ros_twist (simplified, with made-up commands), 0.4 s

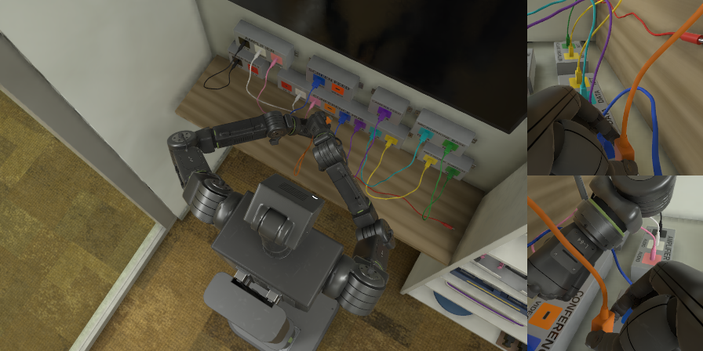R 507 120 1130, 77 -9 -63, 11 99 -1, 8, tips 20 24 105, 14 51 105, 6 38 52, -9 36 47, -18 35 42. L 537 162 990, 70 3 -71, -4 100 1, 8, tips 13 -25 105, 13 -52 105, 6 -38 53, -8 -36 47, -18 -35 42. Base. Camera -109 -155 2504, 25 24 -94, 53 -85 -7

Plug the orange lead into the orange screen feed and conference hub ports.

right_twist: {linear: {x: 0.128, y: 0.034, z: 0.018}, angular: {x: 0.02, y: 0.06, z: 0.19}}
right_gripper: {position: 0.000}
right_thumb: {thumb_x: -0.008, thumb_y: -0.002, thumb_z: 0.001}
right_index: {index_x: 0.000, index_y: 0.004, index_z: 0.004}
right_middle: {middle_x: 0.000, middle_y: 0.000, middle_z: 0.000}
right_ring: {ring_x: 0.000, ring_y: 0.000, ring_z: 0.000}
right_little: {little_x: 0.000, little_y: 0.000, little_z: 0.000}
left_twist: {linear: {x: 0.078, y: -0.005, z: 0.006}, angular: {x: -0.01, y: -0.13, z: -0.24}}
left_gripper: {position: 0.000}
left_thumb: {thumb_x: -0.011, thumb_y: 0.025, thumb_z: 0.014}
left_index: {index_x: -0.009, index_y: -0.034, index_z: 0.018}
left_middle: {middle_x: 0.000, middle_y: 0.000, middle_z: 0.000}
left_ring: {ring_x: 0.000, ring_y: 0.000, ring_z: 0.000}
left_little: {little_x: 0.000, little_y: 0.000, little_z: 0.000}
cmd_vel: {linear: {x: 0.000, y: 0.000}, angular: {z: 0.000}}
